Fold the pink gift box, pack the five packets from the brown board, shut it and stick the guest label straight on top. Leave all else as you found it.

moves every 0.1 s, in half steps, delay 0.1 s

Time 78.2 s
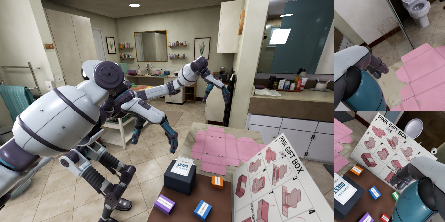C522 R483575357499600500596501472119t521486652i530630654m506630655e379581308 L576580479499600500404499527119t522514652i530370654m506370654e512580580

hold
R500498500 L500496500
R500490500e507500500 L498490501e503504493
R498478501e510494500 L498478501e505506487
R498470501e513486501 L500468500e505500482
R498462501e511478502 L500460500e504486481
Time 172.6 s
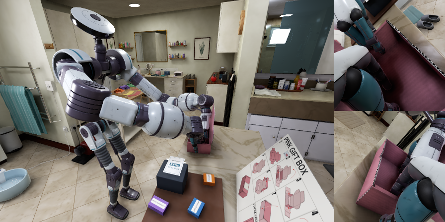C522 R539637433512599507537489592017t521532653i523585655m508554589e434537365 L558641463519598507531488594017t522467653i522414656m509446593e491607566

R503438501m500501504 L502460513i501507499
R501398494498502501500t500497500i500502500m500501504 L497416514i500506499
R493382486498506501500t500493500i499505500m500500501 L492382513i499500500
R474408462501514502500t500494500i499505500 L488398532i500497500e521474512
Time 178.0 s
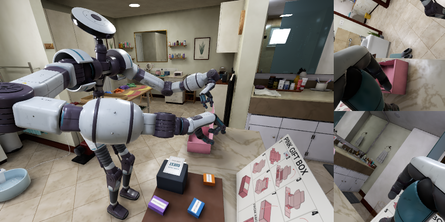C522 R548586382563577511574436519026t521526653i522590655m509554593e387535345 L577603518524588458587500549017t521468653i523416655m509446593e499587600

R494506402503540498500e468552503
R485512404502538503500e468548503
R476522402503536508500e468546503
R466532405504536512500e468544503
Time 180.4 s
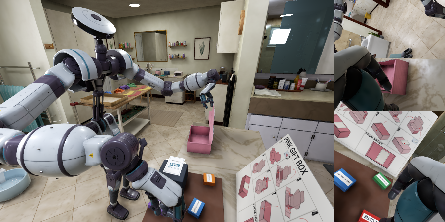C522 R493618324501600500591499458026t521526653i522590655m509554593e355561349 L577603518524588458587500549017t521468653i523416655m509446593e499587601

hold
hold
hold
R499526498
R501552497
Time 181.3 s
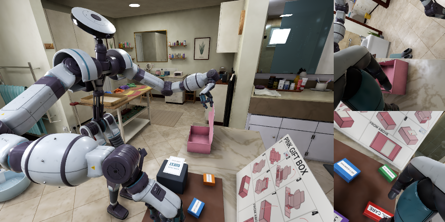C522 R492631323499600500591500459024t521527653i522589655m509554593e356566351 L577603518524588458587500549017t521468653i523416655m509446593e499587601

R500548500t500510500i501494500
R500536500t500504500i501494500
R500520500t500503500
Rt500501499i500495499
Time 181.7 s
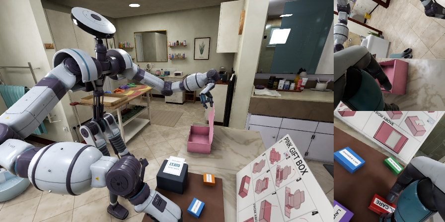C522 R493638323500600500591500459012t522536653i523582655m509554593e357569352 L577603518524588458587500549017t521468653i523416655m509446593e499587601

Rt501506499i501492498m500500498
Rt501509498i501490498m500500496
Rt501510498i502490498
R500494500t501510497i502489497m500500496
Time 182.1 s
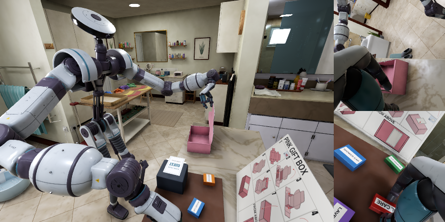C522 R492640323500600499591500459012t521535653i523581655m509554591e357570352 L577603518523588458587500549017t521468653i523416655m509446593e499587601

R500456500t501511497i502488497m500500496
R501412502t501512497i501487497
R506384508t501514497m500500497
R509392523i502486496e503462486
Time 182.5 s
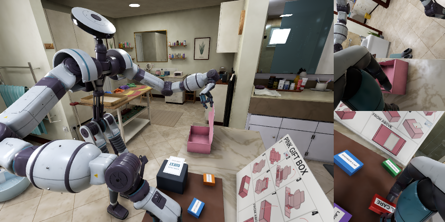C522 R493632323500600499591500459012t521535653i523580655m509554586e356567351 L577603518523588458587500549017t521468653i523416655m509446593e499587600

R520422554501498502500t502515496i503485495m500501498
R533450579501496502500t502515496i503484495m500501497
R542482603t502517495i502483495
R544492606500496500500t502518495m500500497
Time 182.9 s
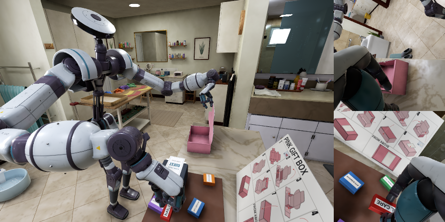C522 R496615333500600499591500460012t521536653i524580655m509555583e358563349 L577603518523588458587500549017t521468653i523416655m509446593e499587601

R544500610t502519495i502482495
R543498609500496500500i503481494
R543500609501496502500t503520494i503480494m500500499e555534516
R542502607501496502500t503519495e557532516
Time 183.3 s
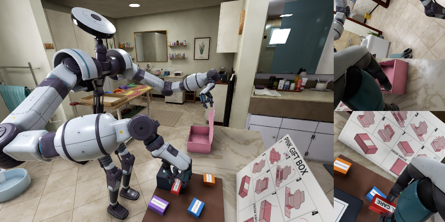C522 R505614354500600499592500461011t521536653i523580655m509555580e367570352 L577603518523588458587500549017t521468653i523416655m509446593e499587601

R545500607500496500500
R543502609500496500500
R543500609500496500500t502518495i503482495m500501499
R543498609500496500500
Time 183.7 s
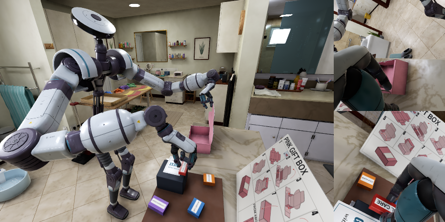C522 R513615376499600500593500464011t521536653i523580655m509555579e379577356 L577603518523588458587500549017t521468653i523416655m509446593e499587601

R543500609500496500500
R543500609500496500500t502517496e573530535
R543500609500496500500t502516496i502483495e575526538
R542500607500496500500e577526542
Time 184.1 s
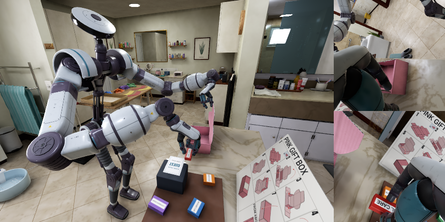C522 R523614400500600500594500467012t521536653i523580655m509556579e397585365 L577603518523588458587500549017t521468653i523416655m509446593e499587600

R542502607500496500500i502484496e576528547
R543502609500496500500t502515496e578526550
R543498609500496500500e578520553
R543498609500496500500t502514496i502485496e577518556
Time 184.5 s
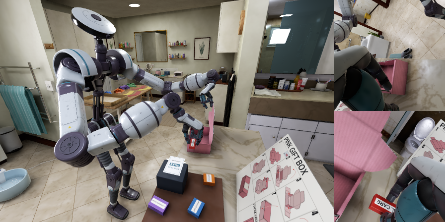C522 R532615421499600500595500469012t521536653i523580655m509556579e413590375 L577603518524588458587500549017t521468653i523416655m509446593e499587601

R542500607t502513497i502486496e575516560
R543500609500496500500t502512497i502487496e575514563
R543500609500496500500i502488497e571512565
R543500609500496500500e569510569
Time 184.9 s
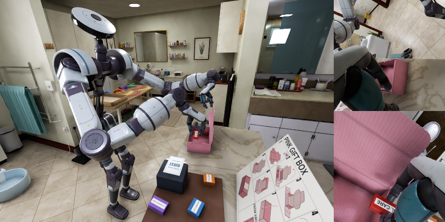C522 R539615440499600500596501471012t521536653i523580655m509556579e424593384 L577603518523588458587500549017t521468653i523416655m509446593e499587601

R540500608499496498500t502515496i502486496e568506570
R540504604i502485496e562504569
R532528585
R524546559502498499500
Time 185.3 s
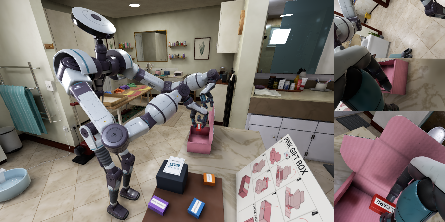C522 R547615462499600499596501473012t522536653i523580655m509556579e438594398 L577603518523588458587500549017t521468653i523416655m509446593e499587600

R512540531
hold
hold
hold
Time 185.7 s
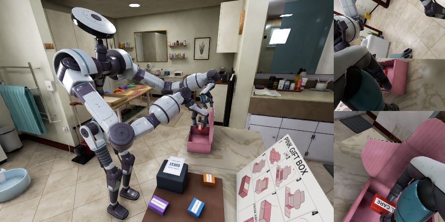C522 R551621470499600500597501474012t522536653i523580655m509556579e441597404 L577603518523588458587500549017t521468653i523416655m509446593e499587601

hold
R501534502
R502570503
R501594504e478530510
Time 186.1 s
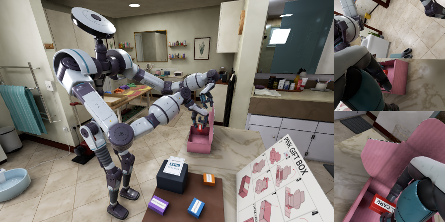C522 R551625470500600500597500474012t522536653i523580655m509556579e439599405 L577603518524588458587500549017t521468653i523416655m509446593e499587601

R502584503e481526508
R501562502e485518506
R498544501t501511497i501489497
R498518501t500504499i500496499
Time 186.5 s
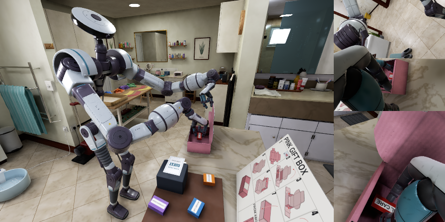C522 R551641471499600500597501474012t522536653i523580655m509556579e436603407 L577603518523588458587500549017t521468653i523416655m509446593e499587601

Rt500499500i500501500
hold
Rt500499500i500501500
Ri500501500
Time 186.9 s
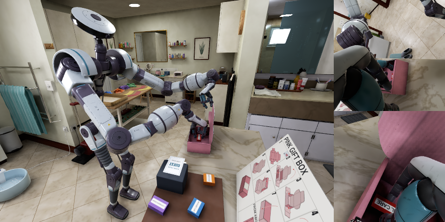C522 R551642471500600500597500474015t521534653i523582655m509556579e435604407 L577603518523588458587500549017t521468653i523416655m509446593e499587601

Rt500497500i499503500
Rt500495500i499507500m500499504
Rt500495500m500498509
Ri499507500m500498509
R502494499i499505500m500498506
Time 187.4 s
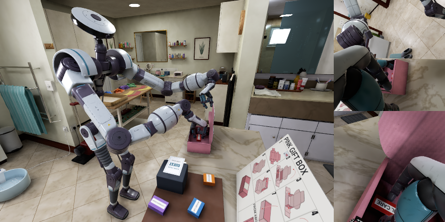C522 R551642471500600500597500474021t521529653i522585655m509554585e435604407 L577603518523588458587500549017t521468653i523416655m509446593e499587601

R502456499t501499500m500499504
R502412499t501501500i500501500m500500503
R498384494500498500500i500498500m500501503e531456481
R489390484498494501500t500497500i500501500
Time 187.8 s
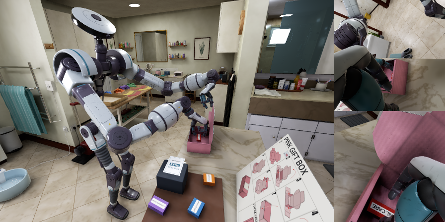C522 R551634471500600500597500474023t522528653i522589655m509553590e437602406 L577603518523588458587500549017t521468653i523416655m509446593e499587601

R475412454498486501500t499493500i499505500m500501502
R459442426499478503500t499490500i499509500
R447472403501472502500t500492500
R442488394501468502500e415476401
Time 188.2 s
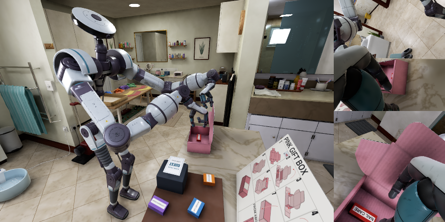C522 R547616463500600499598500483031t521523653i521594655m509554593e436594396 L577603518523588458587500549017t521468653i523416655m509446593e499587601

R442498392501468502500e406472402
R442498394501468502500e406468409
R442500394501468502500e403468416
R442500394501470502500e403464423
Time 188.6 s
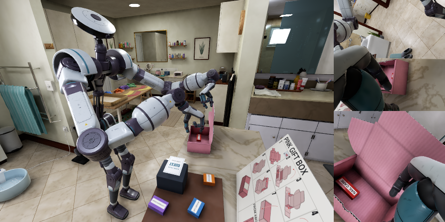C522 R535614443500600499600500504038t521518653i521597655m509554593e419589378 L577603518524588458587500549017t521468653i523416655m509446593e499587601

R443498393503470501500
R442498394504468502500
R441500393502468503500
R441500393501468502500
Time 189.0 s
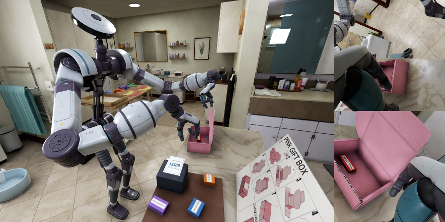C522 R524613422500600499597500526038t521518653i521597655m509554593e400582364 L577603518524588458587500549017t521468653i523416655m509446593e499587601

R443498393501468502500
R442500394501468502500
R443498393501470502500
R441498393501470502500
